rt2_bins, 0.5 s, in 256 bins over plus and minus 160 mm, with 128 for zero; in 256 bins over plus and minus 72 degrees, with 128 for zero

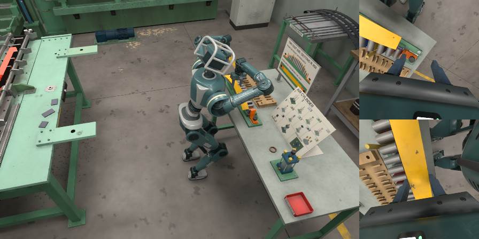R 268 19 1029, 1 -1 -100, -100 0 -1, 50. L 251 301 1061, -1 0 -100, -35 94 0, 66. Base. Camera -452 -1335 2229, 13 67 -73, 98 -20 -1

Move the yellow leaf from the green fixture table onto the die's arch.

0 128 128 128 128 128 128 163 128 128 128 128 128 128 103 131 131 129
